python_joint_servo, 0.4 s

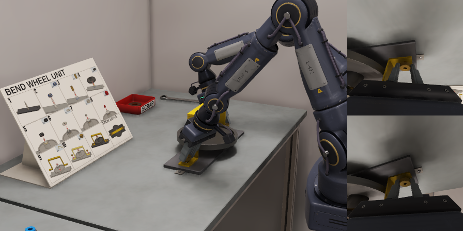R joints -2 57 5 60 -12 92 28, 521 -152 901, -46 12 -88, -26 -97 0, 29. L joints -36 34 -38 114 25 13 146, 513 154 901, 45 -12 -88, 26 97 0, 29. Torso joints 487. Base. Camera -107 1465 1527, 43 -84 -33, -89 -45 -1
right.servo_j([-0.035, 0.986, 0.081, 1.042, -0.211, 1.614, 0.486])
right.gripper.move(0.029)
left.servo_j([-0.637, 0.594, -0.663, 1.986, 0.428, 0.227, 2.544])
left.gripper.move(0.029)
torso.move(0.487)
base.move(0.000, 0.000, 0.000)

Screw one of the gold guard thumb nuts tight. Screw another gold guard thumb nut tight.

right.servo_j([0.041, 0.792, 0.001, 1.335, 0.081, 1.242, 1.030])
right.gripper.move(0.020)
left.servo_j([-0.066, 0.562, -0.152, 1.773, 0.300, 0.610, 1.755])
left.gripper.move(0.020)
